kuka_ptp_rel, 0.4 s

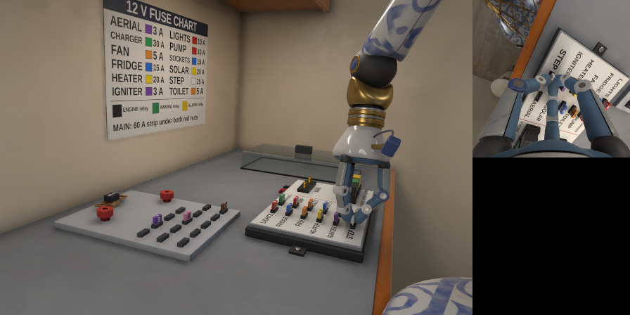R joints 34 15 1 127 12 49 -56, 338 -127 45, -6 23 -97, 97 26 0, 0, tips 0 -9 146, 6 6 145, -3 5 144. Torso joints 504. Base. Camera 145 435 254, 61 -76 -21, -77 -63 5

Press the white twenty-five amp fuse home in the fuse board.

GRIP(50.1)
